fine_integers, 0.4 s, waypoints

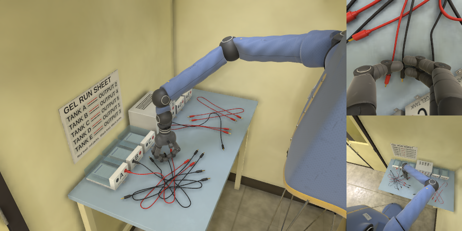R 749 -89 3, 0 0 -100, 66 76 0, 1, tips 0 -14 158, 15 7 160, -15 12 160. Base. Camera 136 843 1016, 43 -71 -55, -86 -51 -2
74869,-8859,314,-10967,-29392,-32,94,0,-1404,15849,1517,673,16010,-1517,1208,15997,0,0,0

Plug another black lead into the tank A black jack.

74832,-8849,3150,-10966,-29393,-37,0,0,-1139,15779,1517,479,15919,-1517,973,15927,0,-4,0
